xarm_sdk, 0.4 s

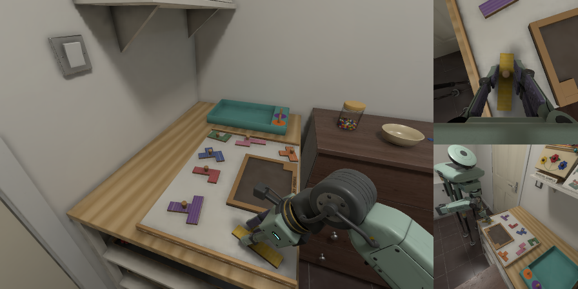R 524 -60 849, 29 42 -86, 82 -57 0, 31. Base. Camera 245 6 1282, 83 5 -55, 6 -100 0
arm.set_servo_cartesian([524.4, -60.5, 848.7, -179.7, -30.7, 54.9])
arm.set_gripper_position(217)
base.move(0.0, 0.0, 0.0)

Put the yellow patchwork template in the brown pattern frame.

arm.set_servo_cartesian([524.3, -60.5, 848.7, -179.7, -30.6, 54.9])
arm.set_gripper_position(0)
base.move(-0.1, 0.0, 0.0)
